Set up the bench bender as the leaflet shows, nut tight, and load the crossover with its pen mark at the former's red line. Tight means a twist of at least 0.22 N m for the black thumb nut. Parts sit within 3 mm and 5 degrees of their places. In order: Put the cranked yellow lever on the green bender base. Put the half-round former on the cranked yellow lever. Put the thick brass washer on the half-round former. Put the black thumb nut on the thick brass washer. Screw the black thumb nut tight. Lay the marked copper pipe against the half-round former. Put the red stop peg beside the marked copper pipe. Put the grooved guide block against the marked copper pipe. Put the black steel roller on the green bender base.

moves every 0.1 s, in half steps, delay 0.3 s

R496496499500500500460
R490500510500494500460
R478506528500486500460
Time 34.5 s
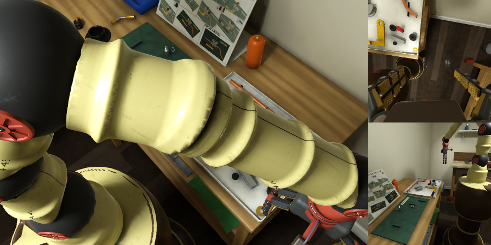C560 R549674286501600500579499439132e462546291

R458516555500472500500
R441524578500460500460
R428532593500450500460
R424534603502446500460
R421534604502444500460
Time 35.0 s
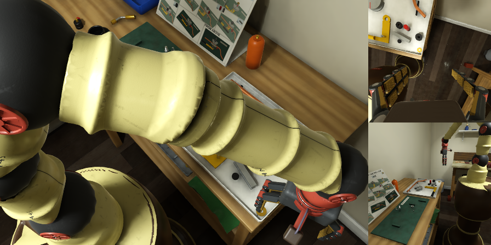C560 R543677293500600500587499450118e460546293

R421536604502444500460
R421536604502444500460
R421536606504444503460
R422534609504444503465
R423536607504444503500
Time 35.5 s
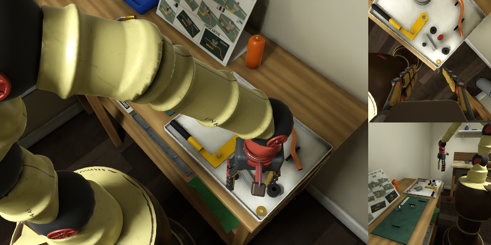C560 R525686319501600499600499495072e452545299

R421536606504444503500
R423536605504444501500
R429540598504448501500
R438546583504454503500
R457546559504468503500
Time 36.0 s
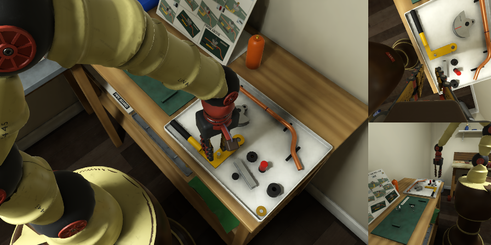C560 R506696346500600499590500543033e450547307

R477540530504484503500
R492526509504494501500
hold
hold
hold
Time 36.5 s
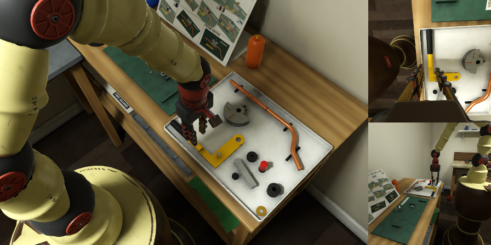C560 R494707362500600499575501567033e453551319

hold
hold
hold
R501496496
hold
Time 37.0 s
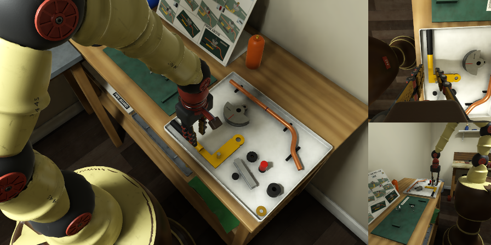C560 R494708362500600500574500567033e454552320

hold
R500496498
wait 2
R500514500
R502532500
R504546503
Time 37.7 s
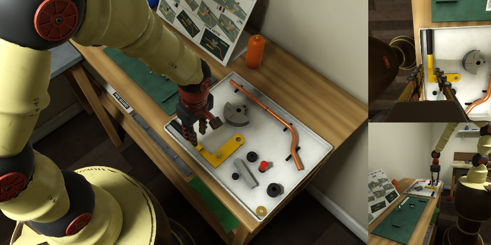C560 R494708362500600500574500567033e454552320

R504544503
R502542500
R500534500
R498530498
R498530498
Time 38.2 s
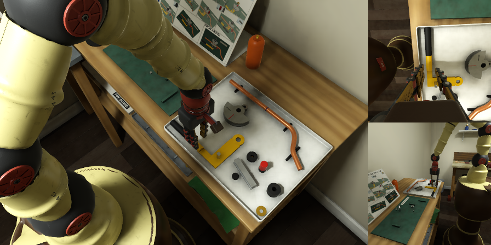C560 R495716363500600500574500567033e459556325

R500528498
R500524498
R498520498
R498514498
hold
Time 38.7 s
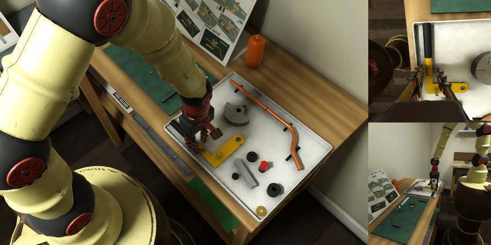C560 R495725363500600500574500567033e464561331

hold
hold
hold
R500498498
R500500498
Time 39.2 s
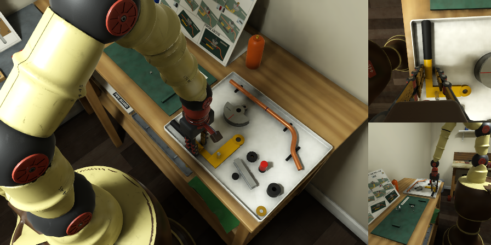C560 R495728363500600500574500567033e466563332

R500502498
R498502498
R498498498
hold
hold
hold
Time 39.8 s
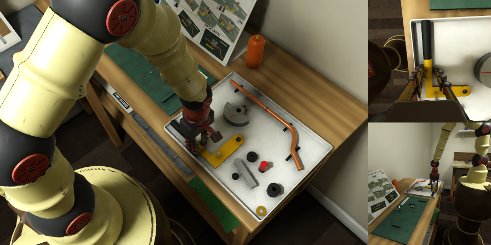C560 R495729363500600500574499567032e466564333

hold
hold
R500498498500500500468
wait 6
R498496498
hold
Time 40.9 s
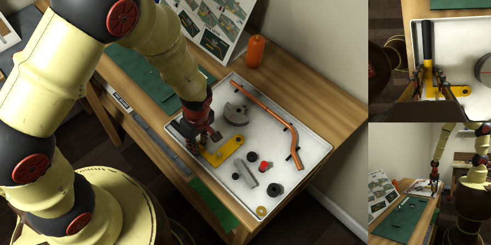C560 R495729363500600500574500567026e466564333

hold
R498488498
R500464498
R500438502
R496412507
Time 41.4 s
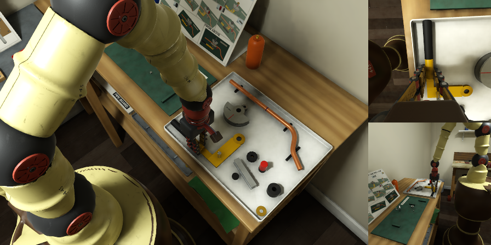C560 R495729363500600500574500567022e466564333

R483414521
R467432552
R451460580
R441480598500500500500
R436490603
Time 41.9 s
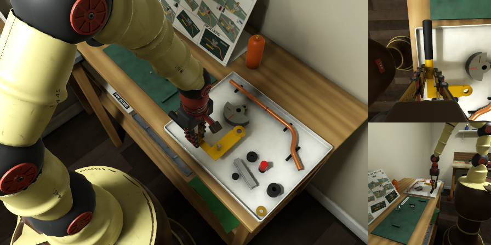C560 R494715365500600500574500567022e457555325

R434492603
R434490601
R433490598
R434492601504502501500
R434492603
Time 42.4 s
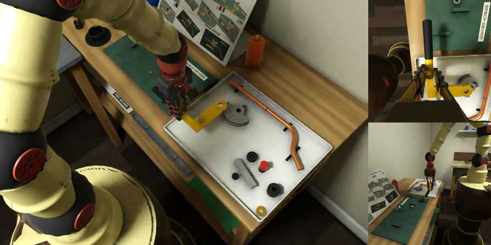C560 R477710390500600498575501567022e449556337

R436492603
R434492601
R434492601
R434492601
R434490603
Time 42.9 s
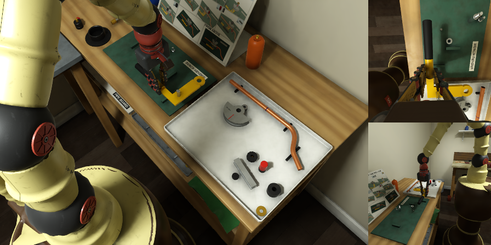C560 R462710413500600499575501566022e444560348

R434490603
R434492601
R437494597502502498500
R446500583
R462510557
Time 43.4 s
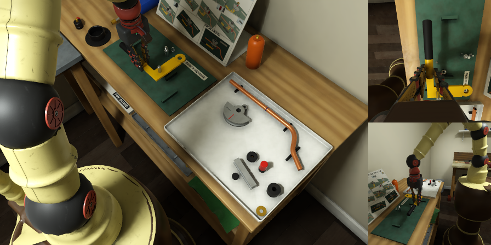C560 R446709439500600499575501566022e436568362

R479512532
R492506511504500501500
hold
R501492496
hold
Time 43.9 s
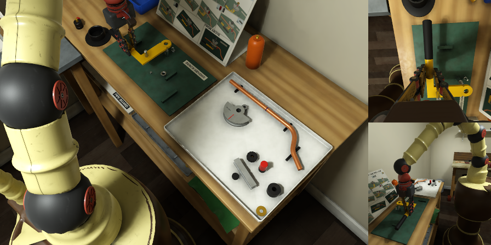C560 R434712457500600498576501565022e431578374

hold
R500496500
R500500500
R498504500
R498506498
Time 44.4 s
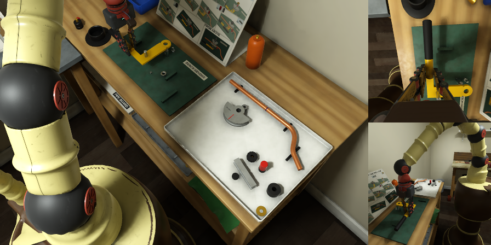C560 R433712458500600500576500565022e431578374

R498506498
R500504498
R500504498
R500504498
R501504496
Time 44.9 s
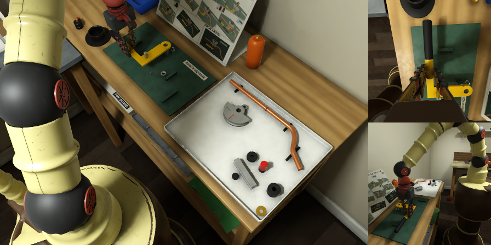C560 R433715458500600500576500565022e430580376

R500502498
R501504496
R501504496
R501506496
R500504498
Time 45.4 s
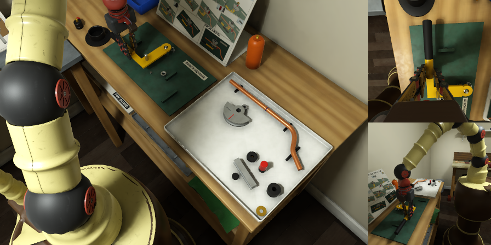C560 R433718458500600500576500565022e430582377

R500504498
R500506498
R500506498
R500504498
R500504498
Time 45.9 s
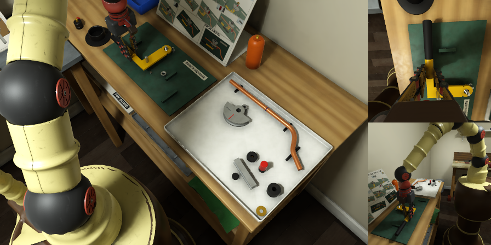C560 R433721458501600500576500565022e430583378

R500504498
R500504498
R500504498
R500506498
R501506496
